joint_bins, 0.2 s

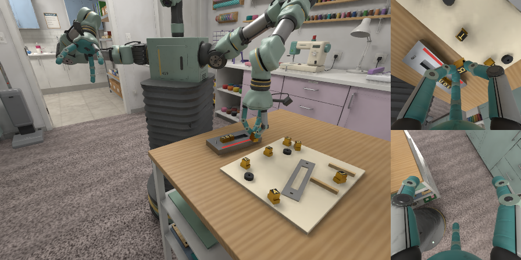R joints 87 63 -46 141 -127 109 -48, 418 -220 1070, 61 31 -73, 10 -95 -31, 142, tips 0 -82 147, 71 41 147, -71 41 147. L joints -24 127 -3 118 -83 58 48, 365 429 874, -1 -1 -100, 80 60 -2, 9, tips 0 25 146, 5 -3 146, -5 -3 146. Torso joints 272. Base. Camera 995 443 1166, -85 -31 -43, -34 94 -1

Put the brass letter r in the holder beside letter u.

128 128 128 128 128 128 128 255 128 128 128 128 128 128 128 128 128 136 131 126 157 122 119 173 32 128 128 128 128 128 128 128 128 128 128 128 128 128
